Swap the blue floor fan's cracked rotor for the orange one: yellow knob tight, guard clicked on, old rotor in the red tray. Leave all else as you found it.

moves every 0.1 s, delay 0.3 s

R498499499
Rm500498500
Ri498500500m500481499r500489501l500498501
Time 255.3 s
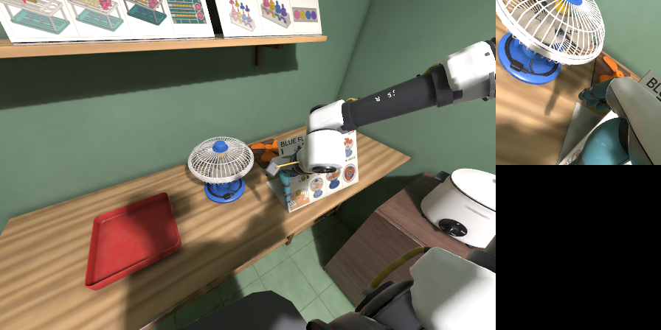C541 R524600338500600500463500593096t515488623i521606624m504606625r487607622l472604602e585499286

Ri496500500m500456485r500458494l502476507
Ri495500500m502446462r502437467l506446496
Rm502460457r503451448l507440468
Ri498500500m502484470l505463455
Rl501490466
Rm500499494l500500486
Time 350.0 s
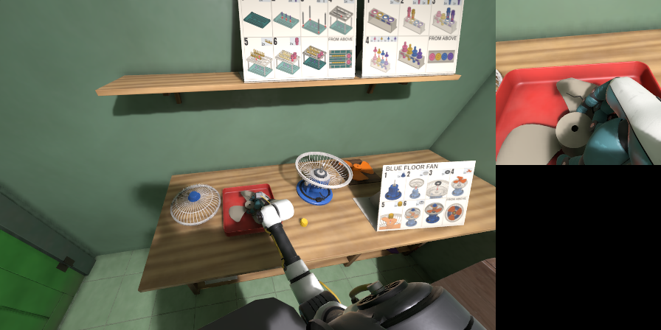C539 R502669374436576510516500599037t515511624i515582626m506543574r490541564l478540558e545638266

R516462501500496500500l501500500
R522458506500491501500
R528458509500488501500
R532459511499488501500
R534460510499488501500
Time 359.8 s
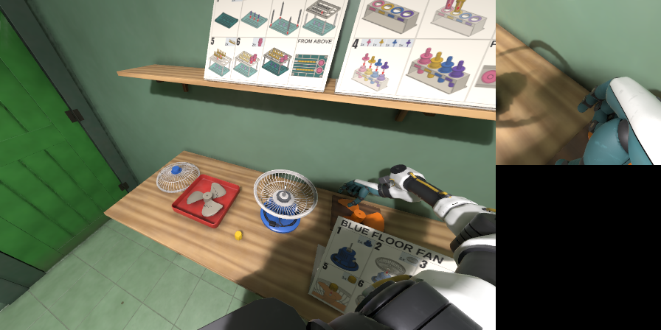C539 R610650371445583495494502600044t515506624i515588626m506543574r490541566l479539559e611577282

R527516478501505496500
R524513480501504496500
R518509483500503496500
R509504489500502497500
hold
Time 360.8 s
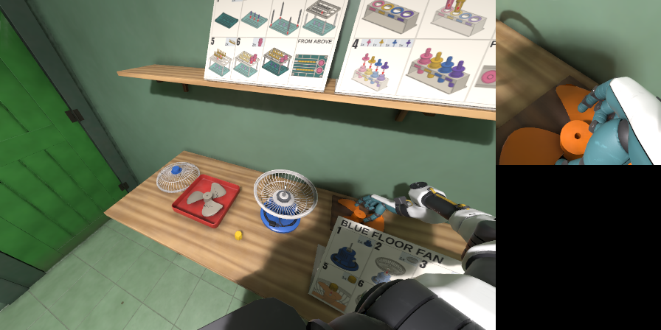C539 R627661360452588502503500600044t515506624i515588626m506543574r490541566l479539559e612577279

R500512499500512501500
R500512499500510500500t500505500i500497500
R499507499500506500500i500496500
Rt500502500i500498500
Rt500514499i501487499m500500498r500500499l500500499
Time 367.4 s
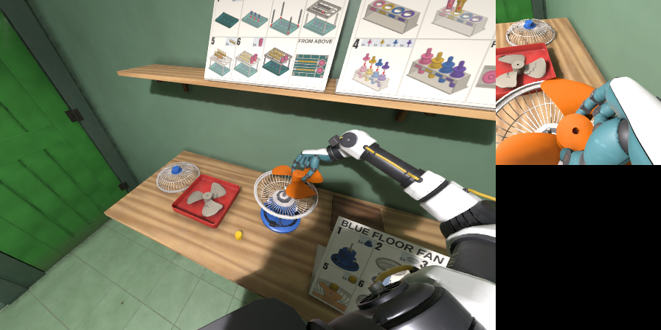C539 R548612370456586472450503587025t515520624i515575625m506545563r490543556l478542551e610574287

R486505492501505499500
R487504492501504499500
hold
R497499499
hold
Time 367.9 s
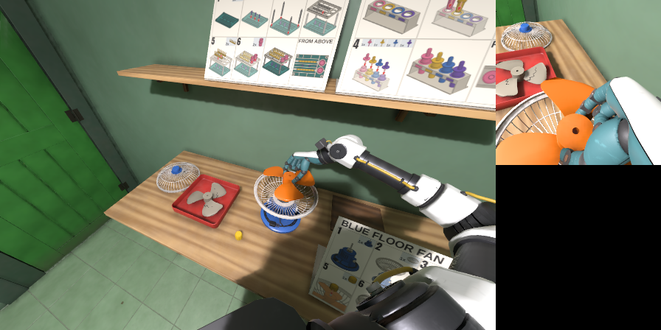C539 R539614367455586476457502590025t515520624i515575625m506545563r490543556l478542551e611573285

hold
R500501500
R500504500
R500505500
R499505500
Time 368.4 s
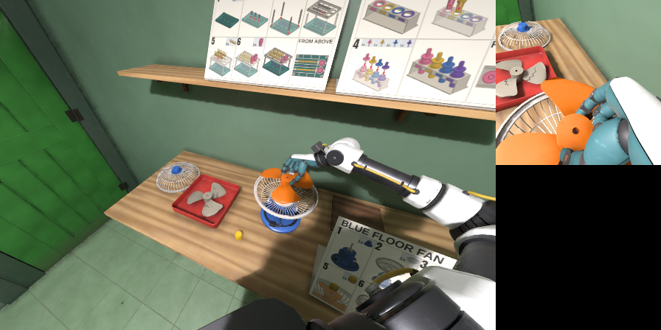C539 R538614366455586478458502591025t515520624i515575625m506545563r490543556l478542551e611572285

R499505500
R499504499
R499502499
hold
hold
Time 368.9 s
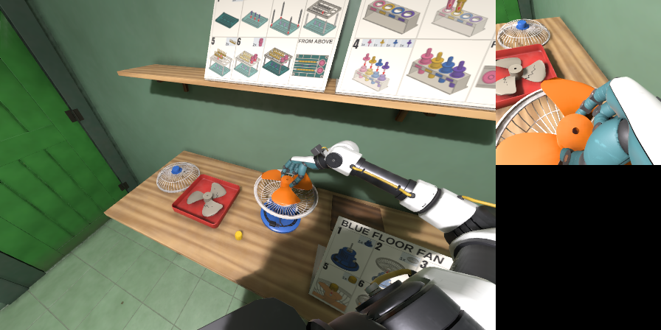C539 R538617367455586478458502591025t515520624i515575625m506545563r490543556l478542551e610576285

hold
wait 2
R499499501
hold
R499499500
hold
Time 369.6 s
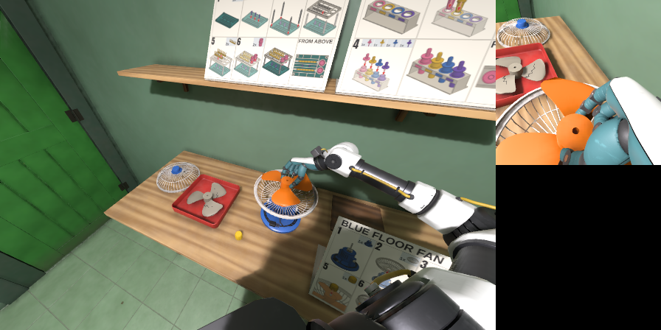C539 R538618366455586478458502591025t515520624i515575625m506545563r490543556l478542551e610576285

hold
R499506500
R499513500
R499517500
R499516499
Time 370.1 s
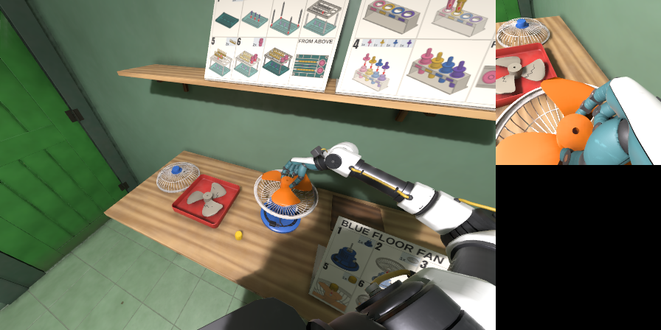C539 R538619367455586478458502591025t515520624i515575625m506545563r490543556l478542551e610577285

R499515499
R499514500
R499511500
R499509499
hold
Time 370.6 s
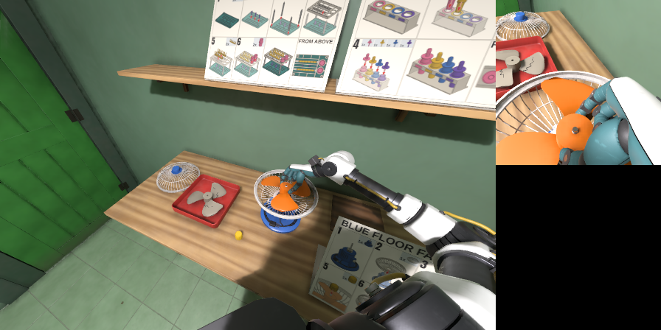C539 R539628367455586477458502591025t515520624i515575625m506545563r490543556l478542551e608586283

hold
Rt501520495i502480496
Rt501522495
R499502500t500517497i501484497
Rt500505499i500494499
Rt500499500i500501500
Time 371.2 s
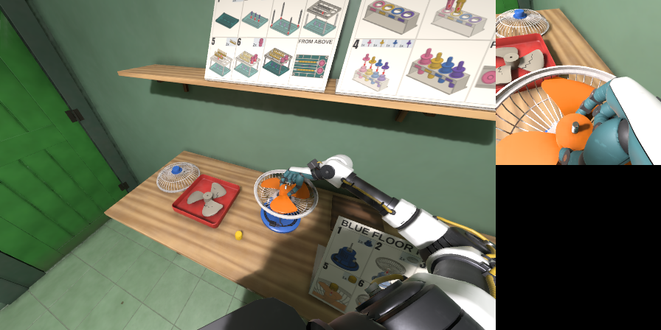C539 R539630367455586478458501591025t516520624i515575625m506545563r490543556l478542551e606591283

Rt499497500i500503500
Rt499495500i500505500
R498500499t498493500i500506500m500499505r500498504l501498502
Rt497493500i500503500m500499506r500499504l501497503
Rm500500506r500498507l500498505
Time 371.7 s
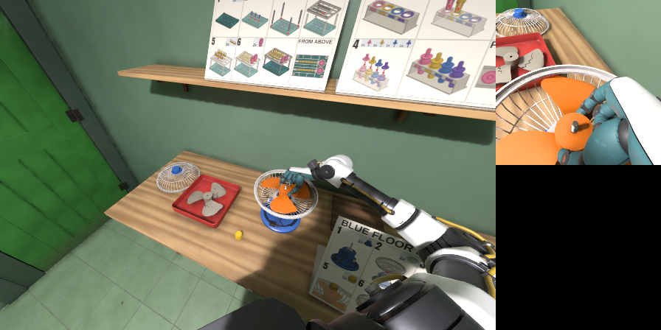C539 R539631367455586478458502591028t517518624i515577625m506545563r490543556l478542551e606591283

R498497499t499495500i500505500m500500506
R499490500t500495500i500506500m500500505r500499505l500500502
R500481500t500497500r500500502l501500502
R501473501m500500502r500500502
R501469501l501500502
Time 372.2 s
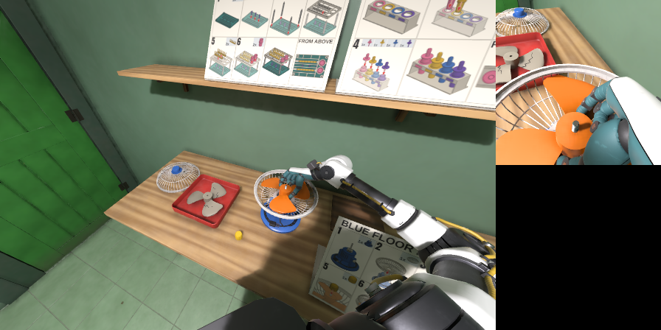C539 R538631367455586478458502591039t515510624i515583625m506544570r490540563l478539556e606591283

R501471502
R501475501l500500502
R500485500l500500501
hold
hold
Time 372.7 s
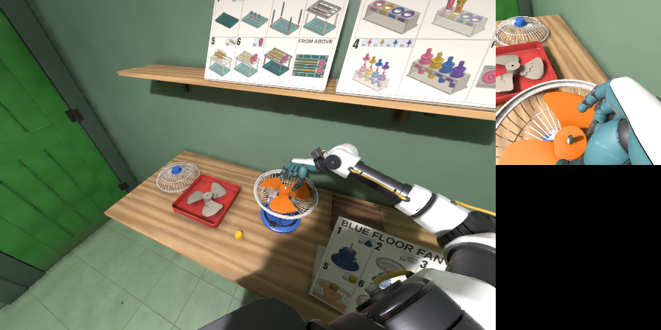C539 R539619367455586478458502591044t515506624i515587625m506544574r490540566l479539559e610578285

R499499500
hold
B502504498
B505510494
B508518488
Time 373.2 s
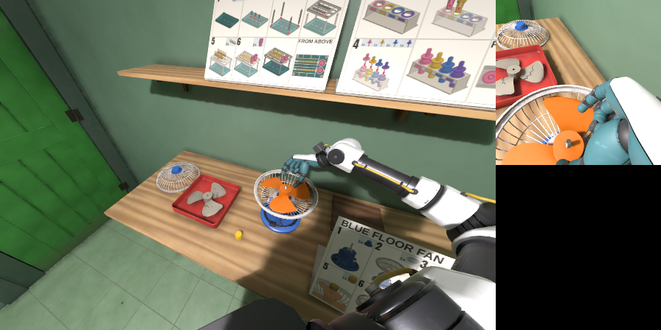C539 R540616368455586478458502591044t515506624i515587625m506544574r490540566l479539560e611573285

B511525483
B515533479
B519540475
B521545472
B524550468
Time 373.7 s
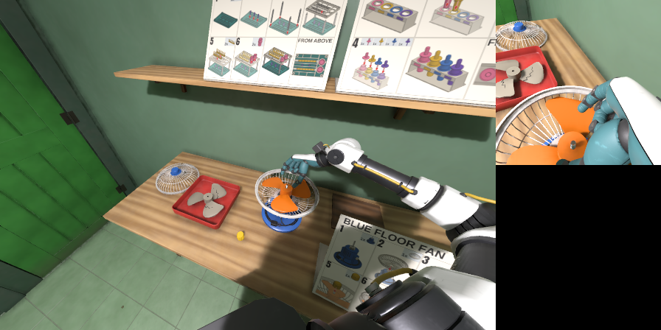C539 R539615367455586478458501591044t515506624i515587625m506544574r490540566l479539560e609574285

B527556464
B528559462
B530563460
B532565458
B532566457
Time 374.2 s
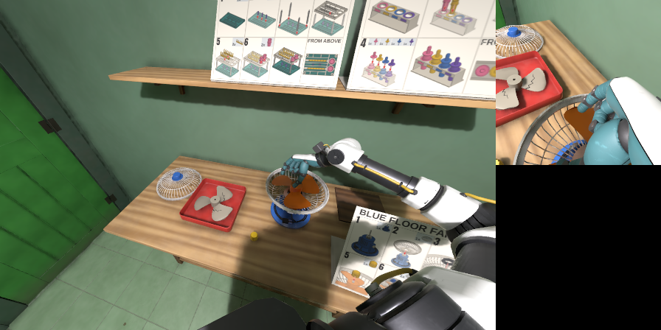C539 R539615368455586478458501591044t515506624i515587625m506544574r490540566l479539560e610574285

B533567457
B532567457
B532566458
B531564459
B530561461
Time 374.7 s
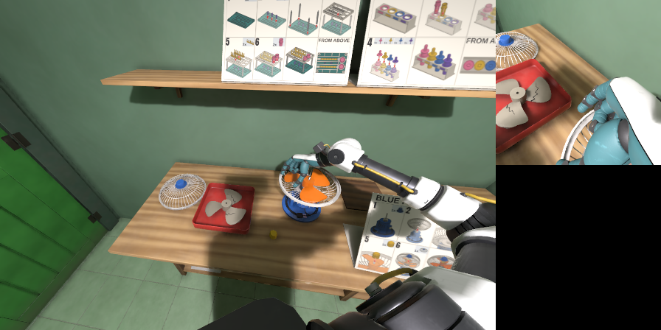C539 R540615368455586478458501591044t515506624i515587625m506544574r490540566l479539560e611574286

B527557463
B525552467
B522547470
B520542473
B516535477
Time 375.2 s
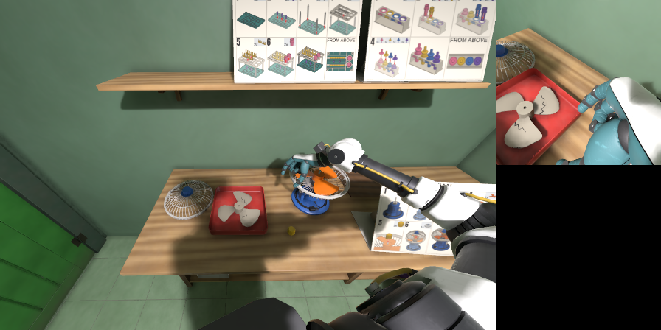C539 R540615368455586478458502591044t515506624i515587625m506544574r490540566l479539560e612574285

B513529482
B509521487
B507514491
hold
hold
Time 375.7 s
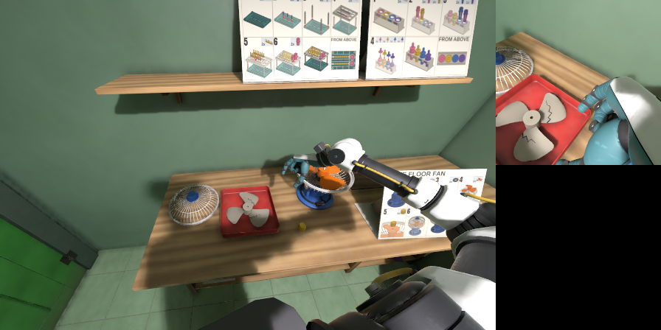C539 R541616368455586478458502591044t515506624i515587625m506544574r490540566l479539560e612574285

hold
hold
hold
hold
hold
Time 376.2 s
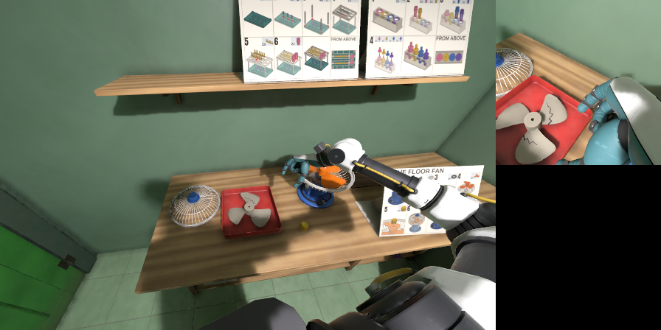C539 R540616368455586477458502591044t515506624i515587625m506544574r490540566l479539560e611574285

hold
hold
hold
hold
Rt500499500i500501500
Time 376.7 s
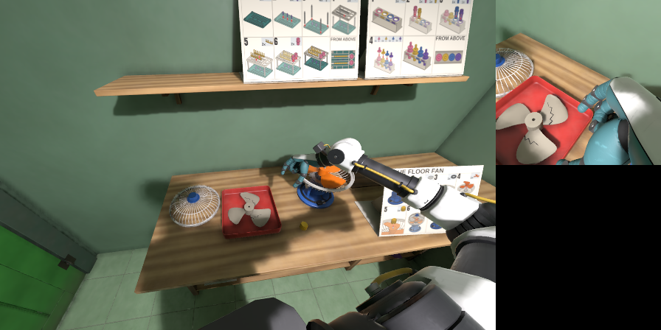C539 R540615368455586478458502591044t515506624i515587625m506544574r490540566l479539560e611574285

Rt500496501i502505501m500500510
Rt500490501i505511501m499508530
Rt500485499i506512500m499536546
Rt501487498i506512498m501558538
Ri504507498m501545518
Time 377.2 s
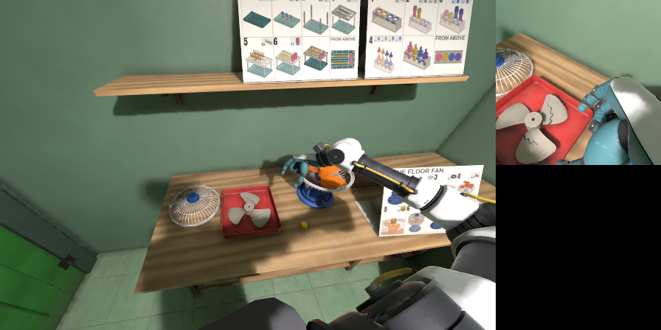C539 R540616368455586478458502591046t515505625i515589626m506543577r490540566l479539560e611574285

Rt500496499m501528502
Rm500512499
hold
R499502498500500497500t500511501i500487501m500488500
R501508496499499490500i500485501m500488500
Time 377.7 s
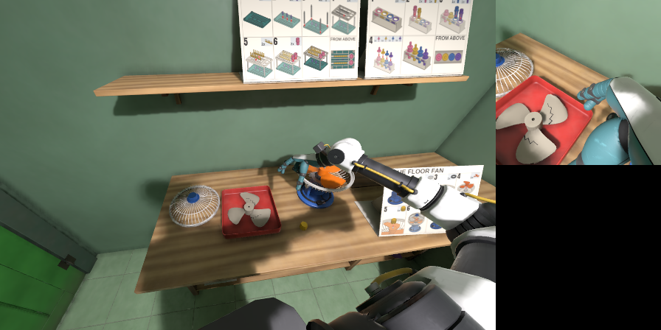C539 R540616368455586478458502591096t515488623i523605624m506600626r490540566l479539560e611574285

R503513494498498484500t500514501i500487500m500488500
R504515494497499481500t500512500i500489500m500488500
R504517493497499479500t500513500i500488500m500488500
R504519492498499479500t500512500i500490500m500488500
R505522491499499479500t500510500i500496500m500496500r500500499
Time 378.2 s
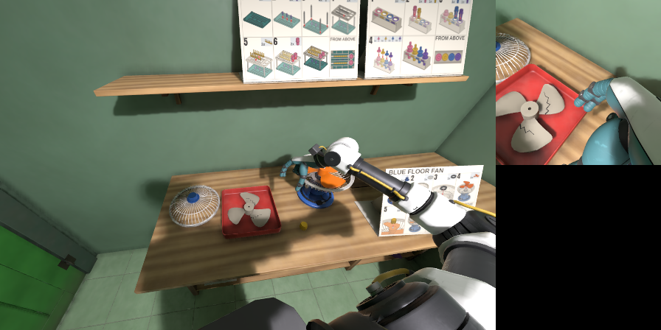C539 R541619366466591476457508590077t515500624i523591625m506593625r490540566l479539560e608583286

R506525489500500479500t500501500i500498500m500497500r500501500
R507528486502501480500t500502500i500497500m500497500r500501500
R509534482505503481500t501517497i499489499m500489498r500500498l500501498
R511538480507506483500t500506499i500497499m500497499r500499500l501500500
R512539478508509488500t500497500i501503500m500502500r500500501l500500501
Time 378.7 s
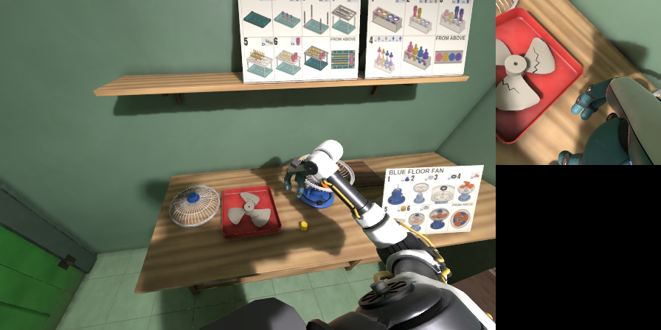C539 R546630362499596473463525590048t515516624i523579625m506580625r490540566l479539560e591608288

R511533480509509494500
R509523486507507498500
R507516492505506500500i500501500
R508512496505506501500
R512514497506508503500
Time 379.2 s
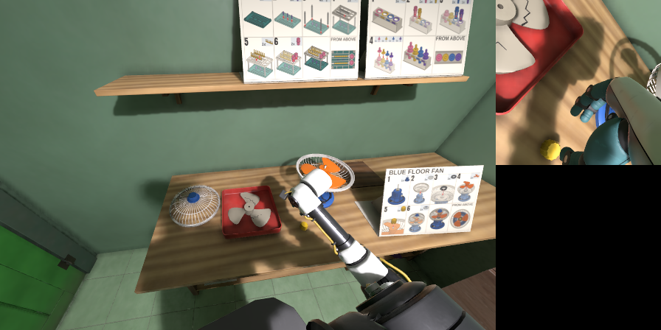C539 R553649354519597483480521596043t515519624i524576625m506576625r490540566l478539560e583623272

R516517496507511506500
R517519495508513508500
R514517495508512509500
R509513497506509508500
R504510498504507506500
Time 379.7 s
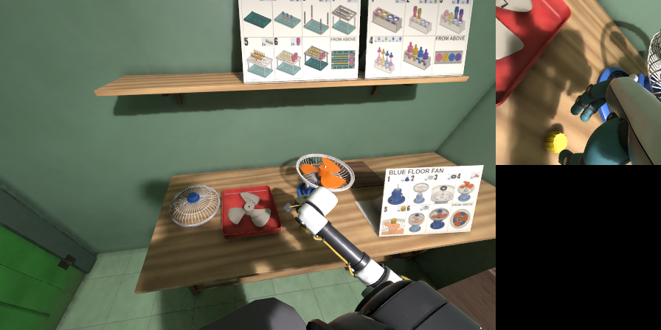C539 R558657351513599491493510599045t515517624i524577625m506577625r490541566l478539560e593618262

R501506499503505503500
hold
hold
R499500501500500500500
hold
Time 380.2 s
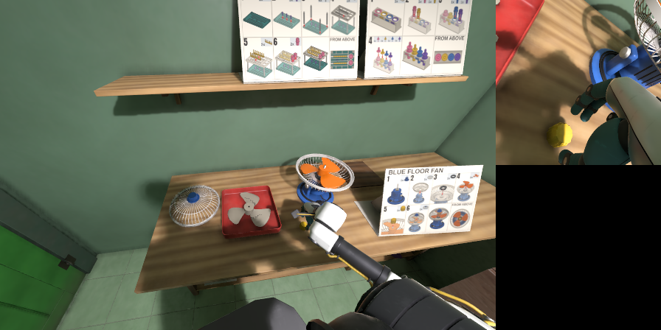C539 R562664350500600500508500600045t515517624i524577625m506577625r490541566l478539560e600612255

R499499500
hold
hold
R499508501
R499516501t500505500i500495500m500496500
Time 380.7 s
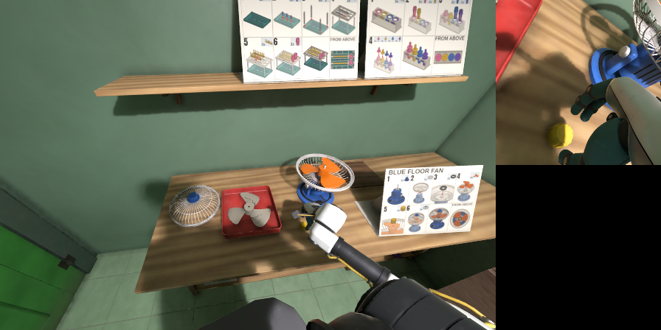C539 R563665350500600500509500600045t515517624i524577625m506577625r490541566l478539560e600612255

R498520501
R498517501i500495500m500495500
R499511500t500504500i500499500m500498500r500500499l501500499
R499503500t501514497i499494499m500494498r500500497l501500498
Rt500503500i500498500m500498500r500500499l501500500
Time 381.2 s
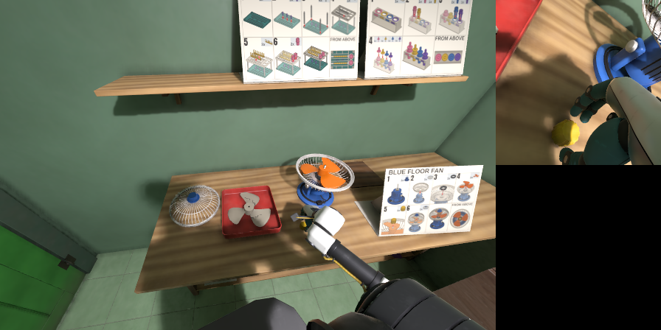C539 R563670350500600500509500600039t515520624i524573625m506574625r490541566l478539560e595617253

Rt500509498i499494499m500494499r500500499l500500499
Rt502523492i498485496m500488496r500500497l500500498
Rt505538482i497478493m499481492
Rt504531487i498482495m499486494r500500497l501501497
Rt503526490i498483495m500487495r500500497
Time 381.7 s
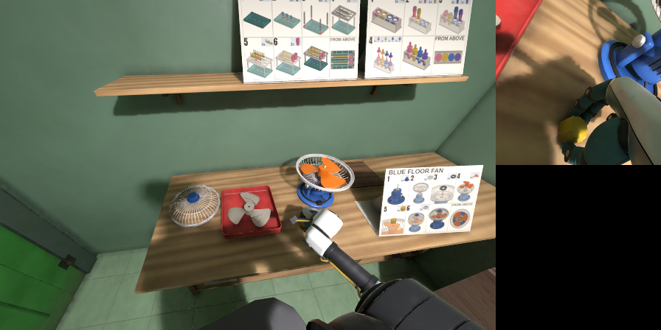C539 R563673350500600500509500600027t515527624i524570625m506569624r490540565l479539559e593620252

Rm501488496l501501498
Ri498482495r500501497l500500498
Rl500500498
Rt502525491i498483495r500501497l500500498
R499497500
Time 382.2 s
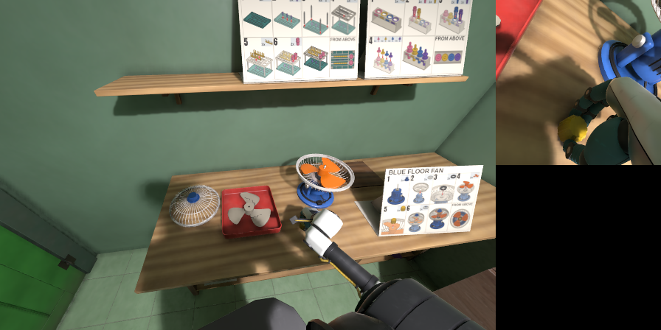C539 R563673350500600500509500600023t516530623i523569625m506566624r490540560l479540555e593620252

R499489500t502523492i498484496m499489496r500501498l500501499
R499482500l500501499
R498485500t502523492i498485496m500490496r499501499
Ri498486496l500501499
R498498500t502522493m500491497
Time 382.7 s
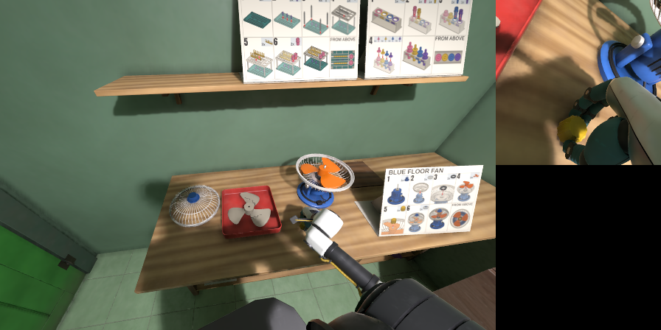C539 R563672350500600500509500600023t515529623i524569625m506566624r490542557l479541552e594618252

hold
Rm500492497r500501500
Rt502521493i498487496
R499499501
R500499501
hold
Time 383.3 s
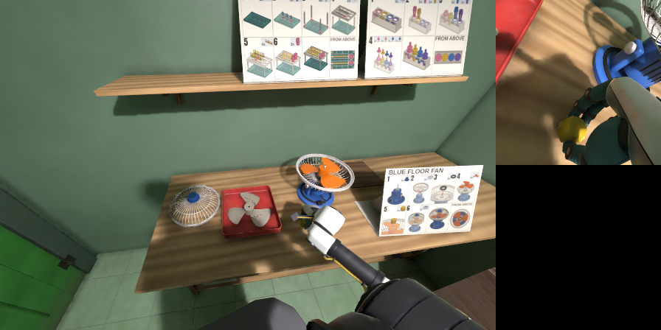C539 R563668350500600500509500600024t515528624i524569625m506566624r490543556l478542551e597616253

Rt502522492i498486496m500491496
hold
hold
R496490500500498498500t502524492
R494482501500496496500t503524491i499485495m500490496
R493481501500496496500
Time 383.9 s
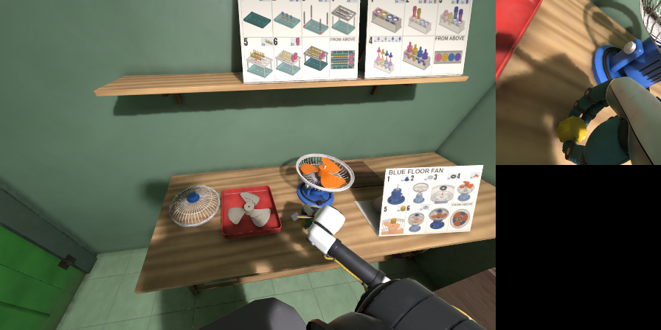C539 R563668350500600500509500600024t515528623i523569625m506566624r490543556l478542551e597616254

R494484501500497497500i498485496
R491480502500495495500
R488471504500493494500
R483460509500490492500
R482452513499488491500
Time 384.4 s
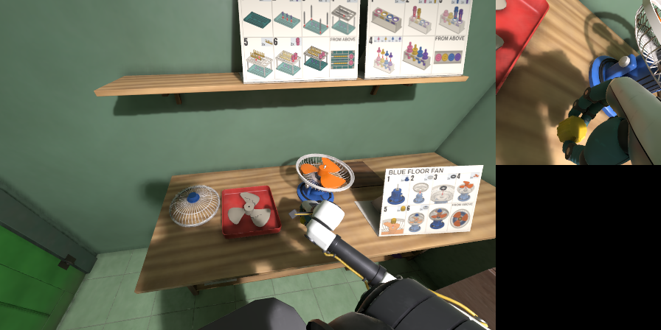C539 R561661351506600500503499600023t516529623i524569625m506566624r490543556l478542551e598614256

R482448519498487492500t502525491i498484495
R486449524498487493500t502523492i498485496
R492452530498488495500
R497456534497488497500
R505459539497487498500t502522493m499491497
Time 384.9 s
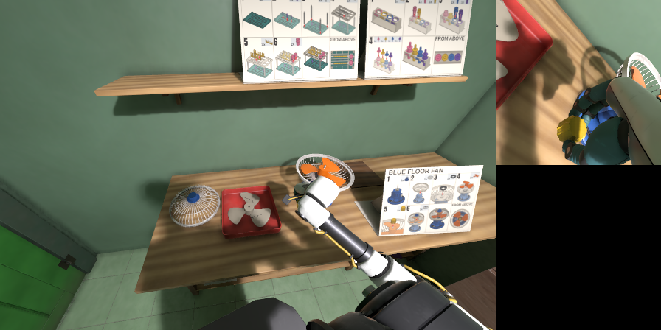C539 R554639357519598502483501599023t516529623i524569625m506566624r490543556l478542551e593616268

R512463542497487500500t502525491i497484495m499490496
R521468543498487501500t503529488i497482494m499488495
R527475542498487503500t503532487i497481494m500487495
R534481540498487505500
R539487536498487506500t503534486i498478493m500484494
